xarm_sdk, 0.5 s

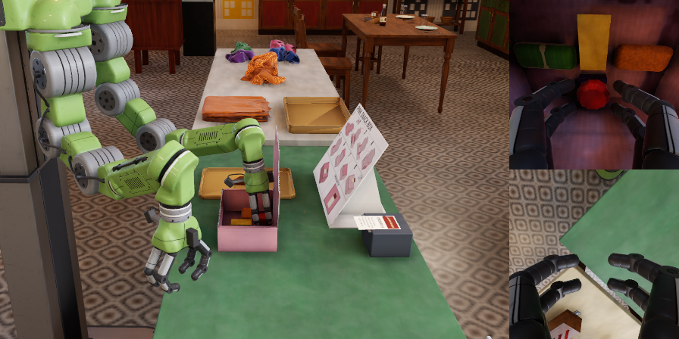R 366 -502 160, 0 0 -100, 65 76 0, 34, tips 18 -25 131, 18 25 130, -18 25 131, -18 -25 131. L 540 4 47, 17 0 -98, -1 100 0, 50, tips 19 33 146, 18 -34 146, -18 -34 147, -18 32 147. Base. Camera 513 -1434 797, 0 92 -39, 100 0 1
right.set_servo_cartesian([366.2, -502.4, 160.0, 179.9, 0.0, 139.8])
right.set_gripper_position(228)
right.move_thumb(18.4, -25.1, 131.1)
right.move_index(18.4, 24.7, 130.4)
right.move_middle(-18.4, 24.8, 130.7)
right.move_ring(-18.4, -25.0, 130.6)
left.set_servo_cartesian([540.4, 4.0, 47.0, -179.9, 10.0, -179.5])
left.set_gripper_position(339)
left.move_thumb(18.7, 32.5, 146.2)
left.move_index(18.4, -33.7, 146.5)
left.move_middle(-18.4, -34.1, 146.8)
left.move_ring(-18.4, 32.3, 147.1)
base.move(0.0, 0.0, 0.0)

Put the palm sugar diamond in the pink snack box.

right.set_servo_cartesian([366.0, -502.4, 160.1, 179.9, 0.0, 139.8])
right.set_gripper_position(227)
right.move_index(18.4, 24.4, 130.5)
right.move_middle(-18.4, 24.1, 130.8)
right.move_ring(-18.4, -25.1, 130.5)
left.set_servo_cartesian([540.7, 3.8, 59.4, -179.7, 10.1, -179.5])
left.set_gripper_position(382)
left.move_thumb(18.7, 36.5, 146.2)
left.move_index(18.4, -36.8, 146.4)
left.move_middle(-18.4, -37.3, 146.7)
left.move_ring(-18.4, 36.2, 147.0)
